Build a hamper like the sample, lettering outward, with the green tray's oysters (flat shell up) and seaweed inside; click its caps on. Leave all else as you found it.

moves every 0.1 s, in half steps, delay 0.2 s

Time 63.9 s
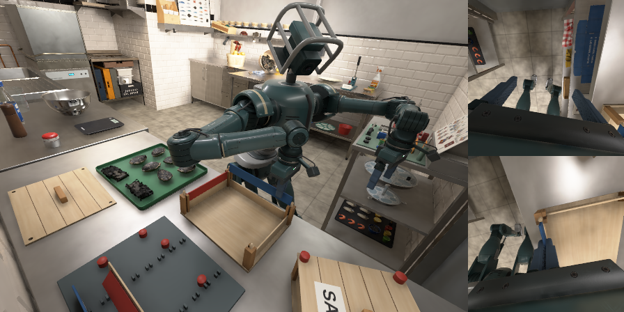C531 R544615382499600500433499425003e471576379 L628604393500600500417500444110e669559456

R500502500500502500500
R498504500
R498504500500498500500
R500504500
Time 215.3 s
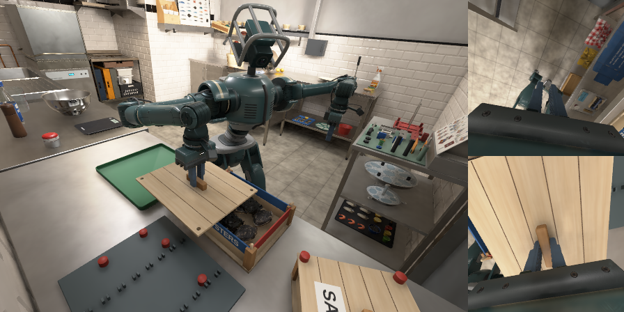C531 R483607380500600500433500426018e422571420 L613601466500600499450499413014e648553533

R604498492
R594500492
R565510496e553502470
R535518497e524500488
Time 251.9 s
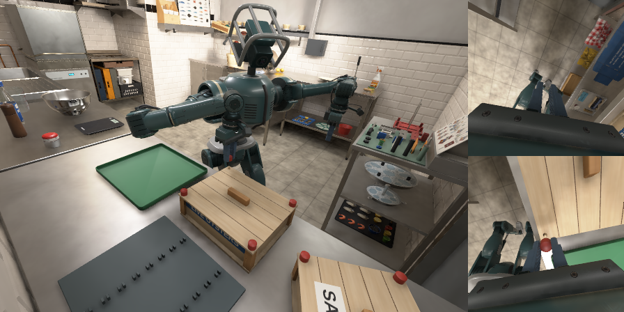C531 R502607419500600500433500426021e430573413 L613601466500600499450499413014e648553533

R504538501
R502526498
R500522500
R500520500
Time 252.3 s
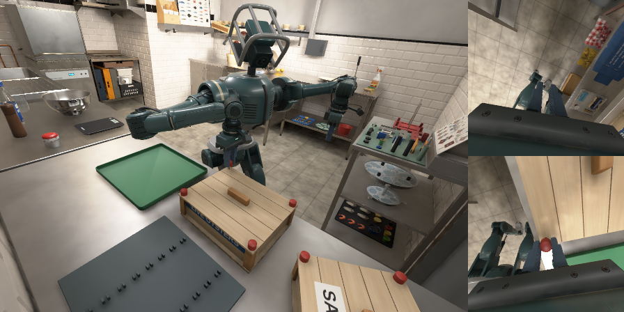C531 R502614419500600500433500426021e429575413 L613601466500600499450499413014e648553533

R500520500
R500518500
R500516500
R502522500502500500500
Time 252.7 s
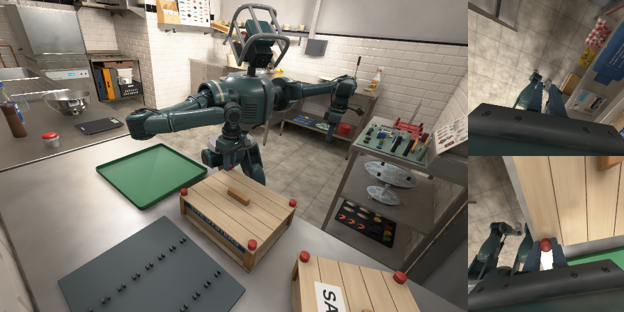C531 R502617419500600499433499426021e428576414 L613601466500600499450499413014e648553533

hold
hold
hold
R502508500
R500498500
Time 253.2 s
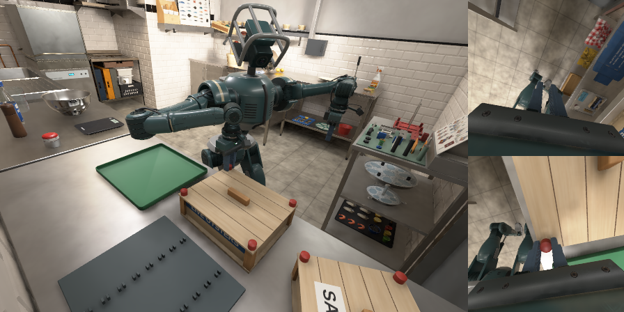C531 R502618419500600499433500426021e428576414 L613601466500600499450499413014e648553533

R502496500
hold
hold
R500496500
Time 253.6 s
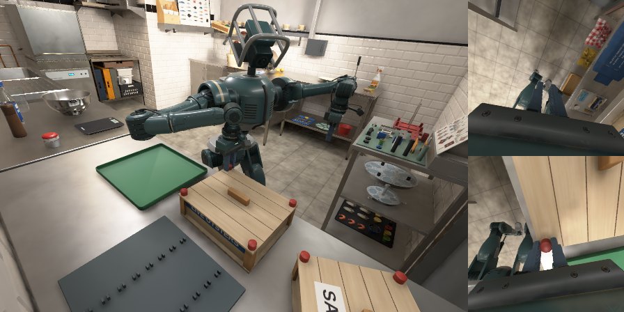C531 R502617419500600500433500426021e429576414 L613601466500600499450499413014e648553533

R500496500500500500513
hold
hold
hold
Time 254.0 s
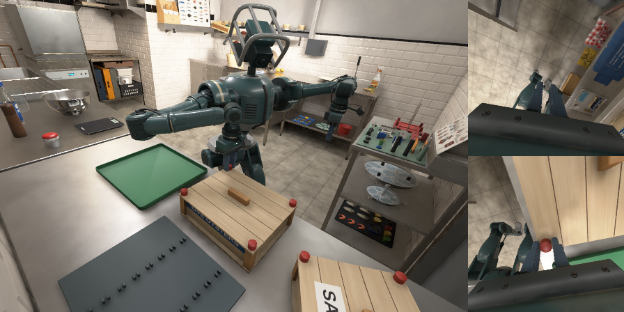C531 R502617419500600500433500426033e429576414 L613601466500600499450499413014e648553533

hold
hold
R500484500
R504468503500498500507
R521456509500494500500
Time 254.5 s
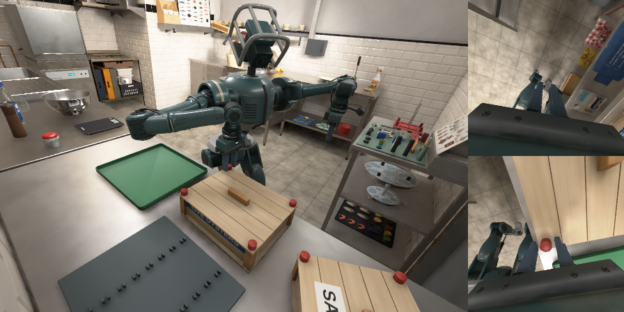C531 R502616419500600500433500426034e429576414 L613601466500600499450499413014e648553533

R544452517500490500513
R569454527500486500500e594486444
R582460533500482500515e607466446
R588464536500480500500e610446456 Le500500502
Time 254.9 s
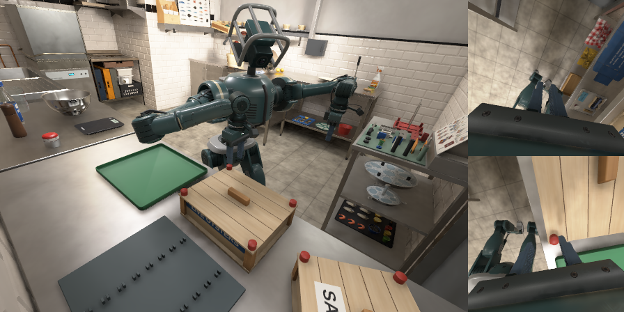C531 R511606422500600500438500421053e442575405 L613601466500600499450499413014e648553533

R587466538502480500515e606434472
R587464538502480500500e604438482
R588464536500480500513e601440491
R582468533500482498500e593452500
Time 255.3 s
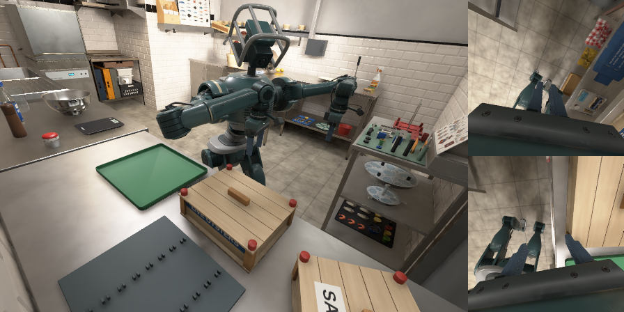C531 R530598429499600500451500413077e464562398 L613601466500600499450500413014e648553533

R574470530500484498504
R555478523500488498500
R536486516500492500500
R517492507500496500500
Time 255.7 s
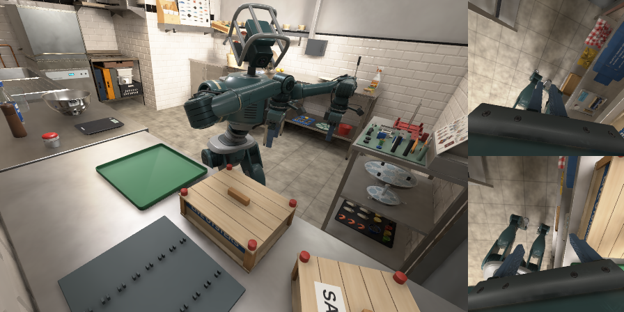C531 R545592435500600500461500408090e482554398 L613601466500600499450499413014e648553533

hold
hold
hold
hold
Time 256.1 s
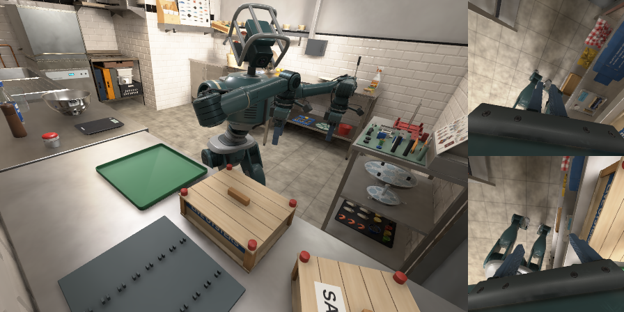C531 R548591436500600500463500407090e485554399 L613601466500600499450499413014e648553533

L500500500500500500540
L500500500500500500540
L500500500500500500540
L500500500500500500540
L500500500500500500540
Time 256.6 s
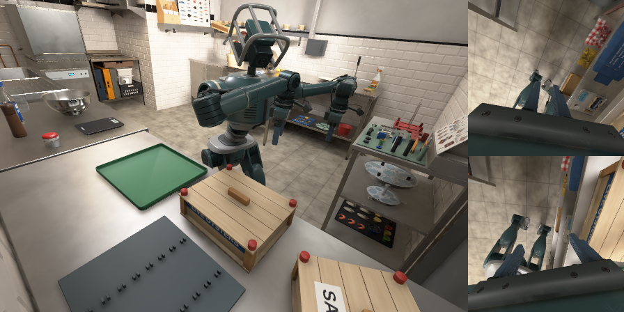C531 R548591436500600500463500407090e485554399 L613601466500600499450499413031e648553533

L500500500500500500540
L500500500500500500536
hold
hold
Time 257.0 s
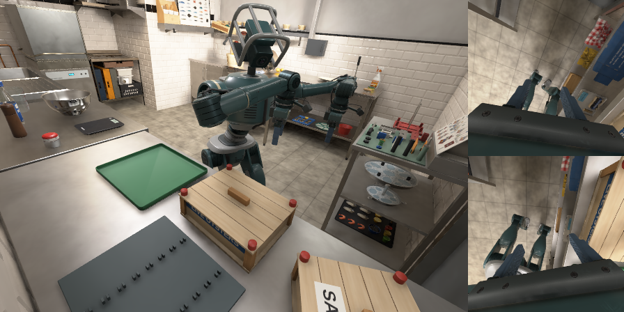C531 R548591436500600500463500407090e485554399 L613601466500600499450499413067e648553533

hold
hold
hold
hold
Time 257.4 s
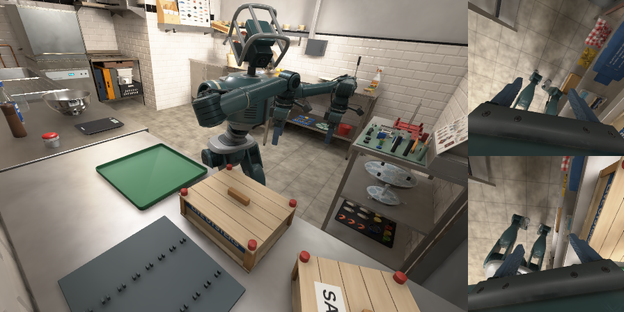C531 R548591436500600500463500407090e485554399 L613601466500600499450499413090e648553533

hold
hold
hold
hold
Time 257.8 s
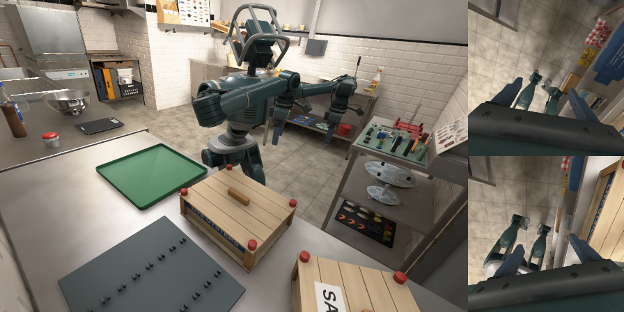C531 R548591436500600500463500407090e485554399 L613601466500600499450499413090e648553533

hold
hold
hold
hold
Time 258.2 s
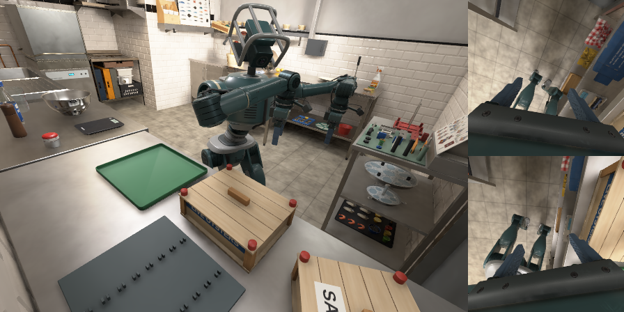C531 R548591436500600500463500407090e485554399 L613601466500600499450499413090e648553533

done
